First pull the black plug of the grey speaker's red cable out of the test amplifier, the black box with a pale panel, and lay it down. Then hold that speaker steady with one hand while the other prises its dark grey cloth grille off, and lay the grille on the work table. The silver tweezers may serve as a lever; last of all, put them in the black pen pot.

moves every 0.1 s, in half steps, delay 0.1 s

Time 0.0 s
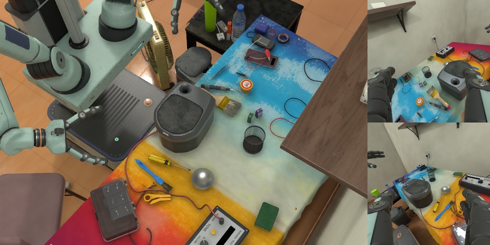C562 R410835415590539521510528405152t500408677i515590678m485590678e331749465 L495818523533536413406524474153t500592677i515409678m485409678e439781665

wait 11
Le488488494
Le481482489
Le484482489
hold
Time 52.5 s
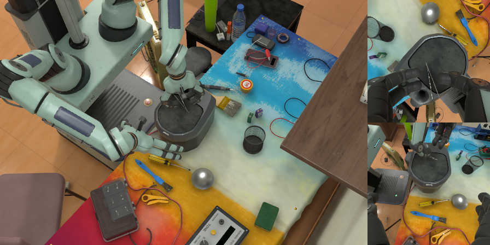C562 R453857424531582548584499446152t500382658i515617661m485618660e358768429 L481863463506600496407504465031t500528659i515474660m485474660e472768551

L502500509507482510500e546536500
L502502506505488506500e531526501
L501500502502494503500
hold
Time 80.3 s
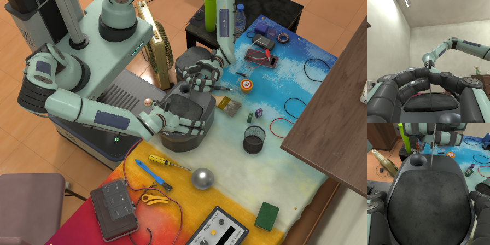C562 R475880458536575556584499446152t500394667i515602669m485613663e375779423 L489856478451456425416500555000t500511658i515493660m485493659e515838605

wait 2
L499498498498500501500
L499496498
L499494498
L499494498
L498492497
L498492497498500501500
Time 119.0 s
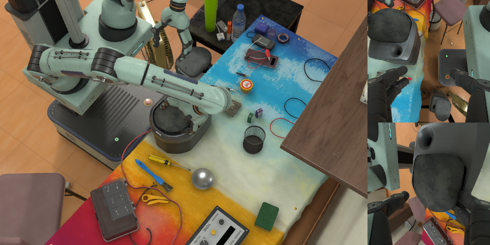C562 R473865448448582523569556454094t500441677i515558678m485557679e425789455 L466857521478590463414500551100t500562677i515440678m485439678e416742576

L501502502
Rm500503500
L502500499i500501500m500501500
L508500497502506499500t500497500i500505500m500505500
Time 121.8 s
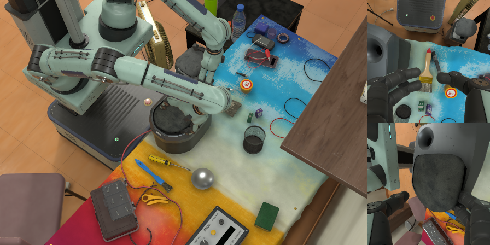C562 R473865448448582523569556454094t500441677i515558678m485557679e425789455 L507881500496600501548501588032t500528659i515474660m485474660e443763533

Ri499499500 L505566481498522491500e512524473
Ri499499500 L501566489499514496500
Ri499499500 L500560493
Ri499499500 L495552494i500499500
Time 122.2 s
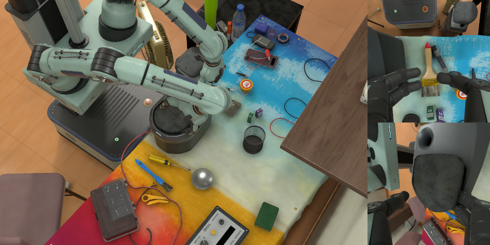C562 R473865448448582523569556454094t500441677i515558678m485557679e425789455 L508895498499600500558501581032t500528659i515475660m485474660e447769528

Ri499499500 L495542494
Ri499499500 L496524495500500497500i500498500
Ri499499500
Ri499499500 Li500498500
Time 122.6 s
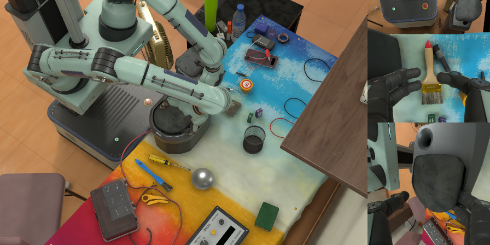C562 R472865447448582523569556454094t500441677i515558678m485557679e425789455 L508901497499600500558501581032t500528659i515474660m485474660e449772525

Ri499499500 Li500498500
Ri499499500
Ri499499500 L503498498t500502500i500494500m500497500
Ri499499500 L516498498t500506499i500490499m500493500
Ri499499500 L529498495502496499500t500509502i500485502m500490503
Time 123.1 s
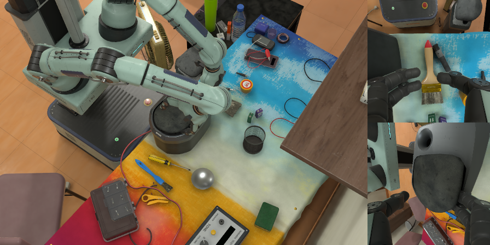C562 R472865447448582523568556454094t500441677i515558678m485557679e425789455 L509901497500600500559500581037t500530659i515471660m485471660e449772525

Ri499499500 L535500493t500511508i500483508m500489508
Ri499499500 L534502492t500511512i500488513m500490511
Ri499499500 L532504486t500512515i500496514m500489515
Ri499499500 L530506480i500500510m500492511
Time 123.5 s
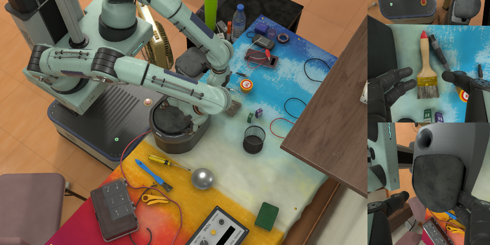C562 R473865448448582523569556454094t500441677i515558678m485557679e425789455 L517901495500600500557500582067t500544671i515453672m485457672e453776523

Ri499499500 L526508475i500500506
Ri499499500 L523510477499500498500
Ri499499500 L519512478i500499501
Ri499499500 L514514482
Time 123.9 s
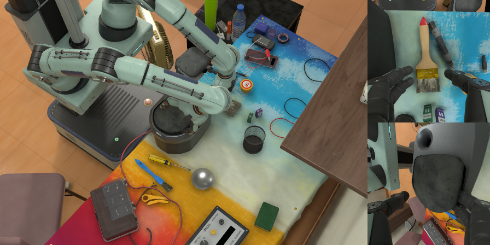C562 R473865448448582523569556454094t500441677i515558678m485557679e425789455 L522904489500600500557499582074t500549677i515453678m485453678e456781520

Ri499499500 L506518488
Ri499499500 L502518493
Ri499499500 L499518496
Ri499499500 L498514497
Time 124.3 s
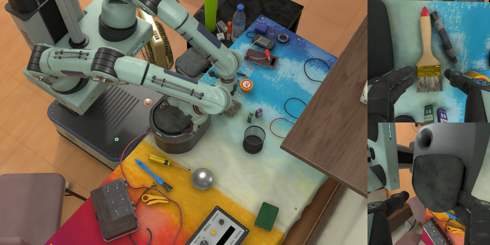C562 R473865448448582523569556454094t500441677i515558678m485557679e425789455 L522908488500600500557500582074t500549676i515453678m485453678e458784518

Ri499499500 L499508498
Ri499499500
Ri499499500
Ri499499500
Ri499499500
Ri499499500 L498502501
Ri499499500 L497504502
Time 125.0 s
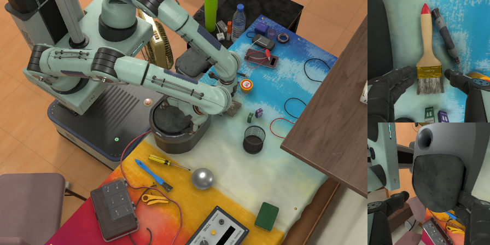C562 R473865448448582523569556454094t500441677i515558678m485557679e425789455 L522909488501600500557500582074t500549676i515453678m485453678e458785518

Ri499499500 L497506502e505498504
Ri499499500 L498506501
Ri499499500 L501506502
Ri499499500 L500506500
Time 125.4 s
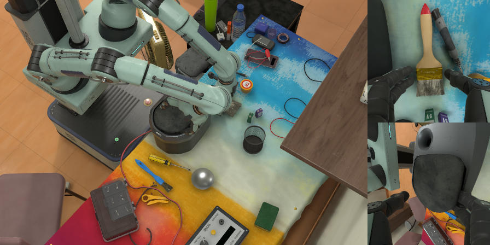C562 R473865448448582523569556454094t500441677i515558678m485557679e425789455 L522910488501600500557500582074t500549676i515453678m485453678e459785518

Ri499499500 L500500500
Ri499499500
Ri499500500
Ri499500500
Ri499500500
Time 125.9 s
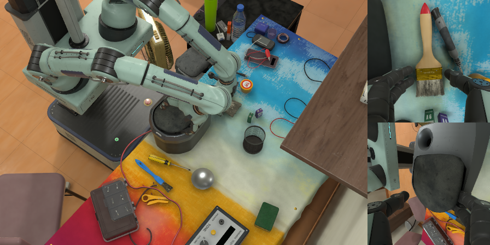C562 R473865448448582523569556454094t500441677i515558678m485557679e425789455 L522910488501600500557500582074t500549676i515453678m485453678e459785518

Ri499500500
Ri499499500
Ri499499500 Lm500501500
Ri499500500
Ri499500500
Ri499500500
Ri499500500
Ri499500500
Ri499500500
Ri499500500 Lt500497497i500503496m500503496
Ri499500500m500501500 Lt500494492i500507491m500506491
Ri499500500 Lt500491487i500509486m500509487
Ri499500500 L500500500t500491486i500504493m500505491
Ri499500500 Lt500497494i500503493m500504493
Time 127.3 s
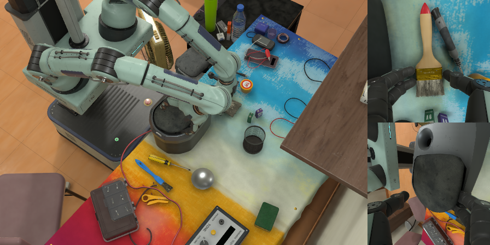C562 R473865448448582523569556454094t500441677i515558678m485557679e425789455 L522910488501600500557500582057t500541667i515462667m485462668e459785518

Ri499500500 Lt500500498i500503494m500503494
Ri499500500 Lt500501501
Ri499500500 Lt500499499
Ri499500500 Lt500498497
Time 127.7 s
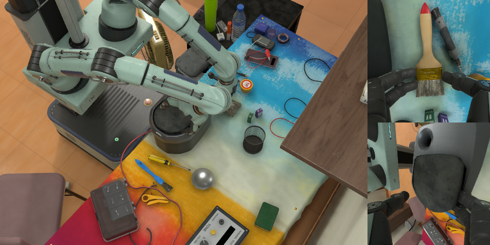C562 R473865448448582523569556454094t500441677i515558678m485557679e425789455 L522910488501600500557500582051t500538662i515466660m485466661e459785518

Ri499500500 Lt500496500i500502499m500503499
Ri499500500 Lt500501502i500499500m500500499
Ri499500500 Lt500499499i500500501
Ri499500500 Lt500500497i500499500m500499500
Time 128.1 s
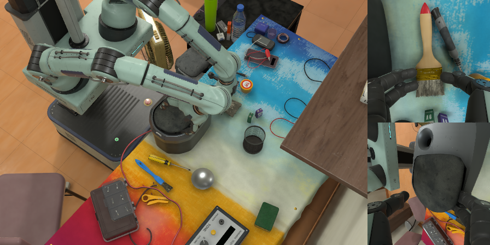C562 R473865448448582523569556454094t500441677i515558678m485557679e425789455 L522910488501600500557500582048t500537662i515466660m485467660e459785518

Ri499500500
Ri499500500
Ri498500500 Lt500501501i500499502m500498502
Ri498500500 Lt500505507i500495507m500495507
Ri498500500 Lt500507511i500496510m500496510
Ri498500500 Lt500509515i500492515m500492515
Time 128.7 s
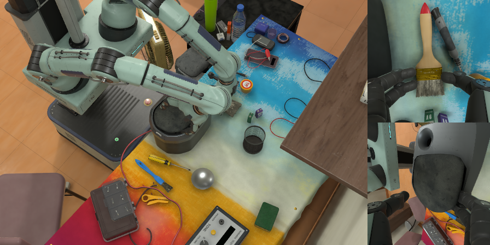C562 R473865448448582523569556454094t500441677i515558678m485557679e425789455 L522910488501600500557500582057t500540665i515461666m485461666e459785518

Ri498500500 Lt500507511i500495510m500495510
Ri498500500 Li500493508m500493508
Ri498500500 Lt500502502i500496503m500496503
Ri498500500
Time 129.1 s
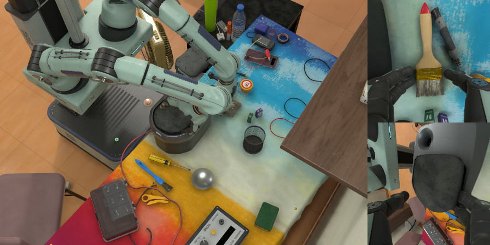C562 R473865448448582523569556454094t500441677i515558678m485557679e425789455 L522910488501600500557500582072t500547676i515453678m485453678e459785518

Ri498500500 Lt500506500i500500501m500501500
Ri498500500 Lt500501501i500515498m500515498
Ri498500500 Lt500502500i500499500m500500501
Ri498500500 Lt500498500m500497500
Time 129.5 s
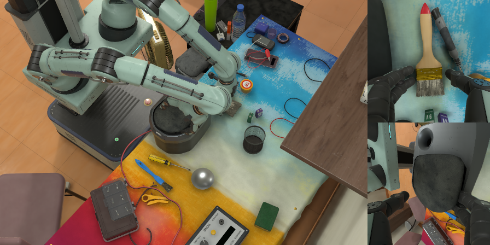C562 R473865448448582523569556454094t500441677i515558678m485557679e425789455 L522910488500600500557500582068t500550677i515460677m485460677e459785518

Ri498500500 Lm500492501
Ri498500500 Lm500494500
Ri498500500 Lm500498500
Ri498500500
Ri498500500
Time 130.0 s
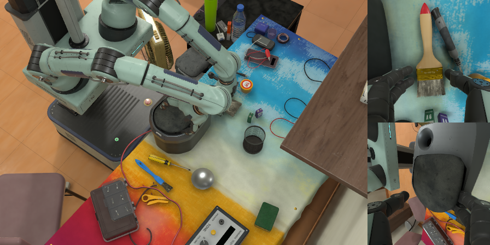C562 R473865448448582523569556454094t500441677i515559678m485557679e425789455 L522910488500600500557500582075t500549677i515453678m485453678e459785518

Ri498500500 L500502500
Ri498500500 L500504500
Ri498500501
Ri498500501 Li500498501
Ri498500500
Ri498500500
Ri498500500 Lt500495500i500499500m500507500
Ri498500500 Lt500475500i500505500m500519501
